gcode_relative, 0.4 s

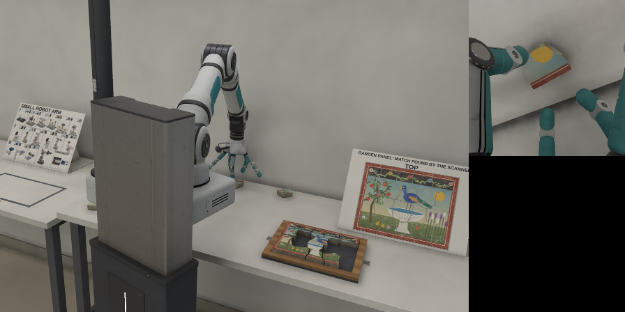R 634 230 70, 0 -1 -100, 92 38 0, 68, tips 0 -42 147, 111 -36 131, 25 34 146, -24 34 147, -113 -37 129. Base. Camera -769 -754 746, 77 54 -33, 59 -80 5

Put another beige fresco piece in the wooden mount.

G91 G1 X-0.4 Y-0.9 Z-14.2 A-0.1 B0.1 C-1.5 S67.8
